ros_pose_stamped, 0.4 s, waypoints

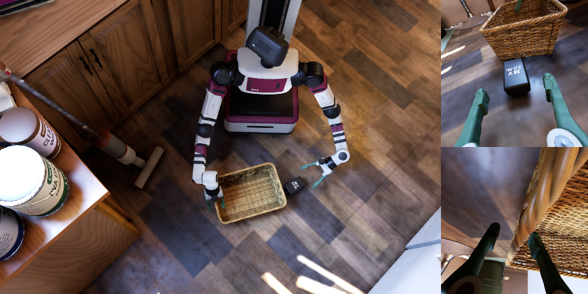R 626 -222 101, 48 13 -87, -25 97 1, 55. L 455 260 84, 43 -75 -49, -87 -50 0, 100. Camera 1020 -202 2190, -32 0 -95, -2 100 1
right_pose: {position: {x: 0.6256, y: -0.2223, z: 0.1005}, orientation: {x: -0.121, y: 0.959, z: 0.037, w: 0.254}}
right_gripper: {position: 0.0546}
left_pose: {position: {x: 0.4545, y: 0.2603, z: 0.0837}, orientation: {x: 0.748, y: -0.431, z: 0.436, w: 0.253}}
left_gripper: {position: 0.1000}

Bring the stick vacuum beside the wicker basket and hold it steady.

right_pose: {position: {x: 0.6218, y: -0.2230, z: 0.1075}, orientation: {x: -0.121, y: 0.959, z: 0.037, w: 0.254}}
right_gripper: {position: 0.0648}
left_pose: {position: {x: 0.4545, y: 0.2604, z: 0.0843}, orientation: {x: 0.748, y: -0.431, z: 0.436, w: 0.253}}
